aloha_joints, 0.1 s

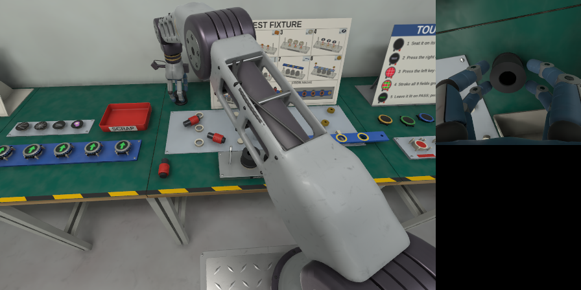R joints -23 68 43 0 69 31, 1005 301 36, 0 0 -100, 99 -15 0, 54, tips 18 -35 146, 18 35 147, -18 35 146, -18 -35 146. Torso joints 384. Base. Head -4 51. Camera 298 185 546, 63 -4 -78, -7 -100 0
[-0.400, 1.185, 0.747, -0.001, 1.205, 0.550, 0.43, 0.018, -0.035, 0.146, 0.018, 0.035, 0.147, -0.018, 0.035, 0.146, -0.018, -0.035, 0.146, 0.384, 0.000, 0.000, 0.000, -0.066, 0.887]

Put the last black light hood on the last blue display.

[-0.400, 1.186, 0.752, -0.001, 1.197, 0.550, 0.43, 0.018, -0.036, 0.146, 0.018, 0.036, 0.147, -0.018, 0.035, 0.146, -0.018, -0.035, 0.146, 0.384, 0.000, 0.000, 0.000, -0.066, 0.887]
